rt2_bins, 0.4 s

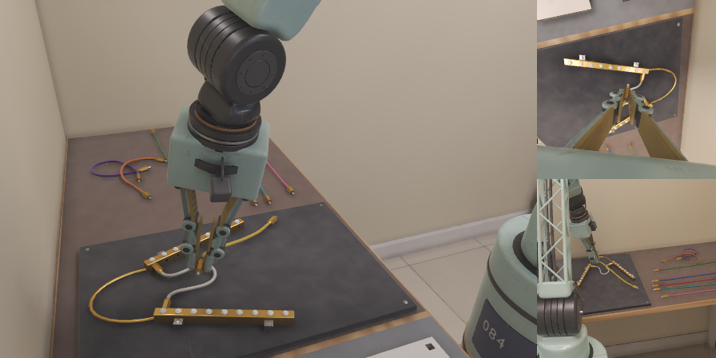R 655 -169 103, 12 -22 -97, 92 -33 19, 11. Base. Camera 751 384 547, -31 -82 -48, -94 34 2

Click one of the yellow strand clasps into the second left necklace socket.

0 144 129 95 128 127 126 255 128 128 128
